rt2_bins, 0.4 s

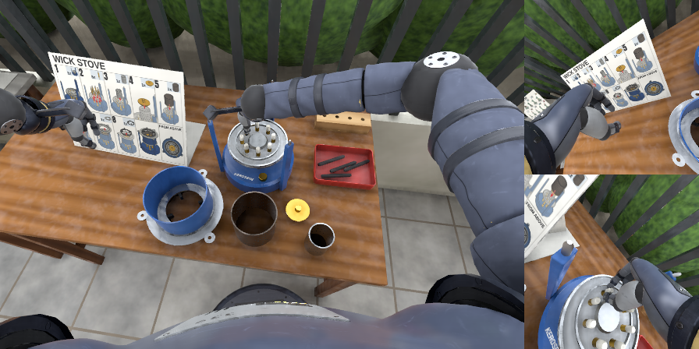R 615 -2 154, 1 1 -100, 99 13 1, 1, tips 15 35 124, 16 57 125, 6 45 63, -10 43 55, -22 42 51. L 530 360 254, -1 0 -100, -100 0 1, 12, tips 15 -28 124, 15 -66 125, 6 -44 74, -10 -40 66, -21 -39 60. Base. Head -5 60. Camera 117 -6 736, 50 -4 -87, -9 -100 0

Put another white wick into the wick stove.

0 128 128 127 128 128 128 238 128 118 130 127 138 131 128 128 128 128 128 128 128 128 128 128 128 128 128 128 128 224 128 128 128 128 128 128 128 128 128 128 128 128 128 128 128 128 128 128 128 128
